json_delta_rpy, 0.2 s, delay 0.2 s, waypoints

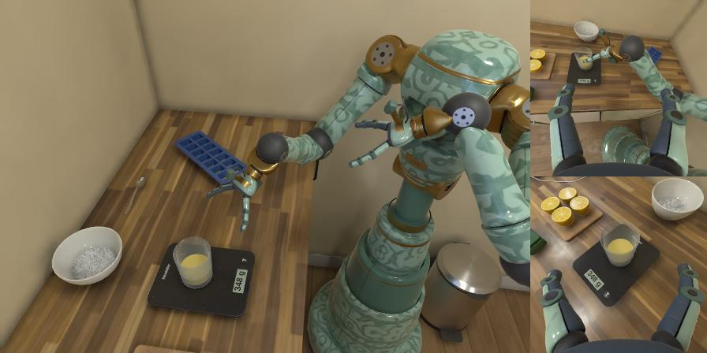R 538 -146 174, 77 3 -64, 5 -100 1, 83, tips 0 -61 89, 0 61 90. L 339 6 363, 46 -71 -53, -78 -61 14, 83, tips 0 50 96, 0 -49 97. Camera 778 318 757, -44 -59 -68, -80 60 0

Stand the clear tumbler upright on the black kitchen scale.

{"right": {"position": {"x": -2.4, "y": -0.3, "z": 3.8}, "thumb": {"thumb_x": 0.0, "thumb_y": -0.5, "thumb_z": -0.2}, "index": {"index_x": 0.0, "index_y": 0.9, "index_z": 0.0}}, "left": {"position": {"x": 0.3, "y": -0.2, "z": -0.1}, "rotation": {"roll": 0.0, "pitch": -0.1, "yaw": 0.0}}}
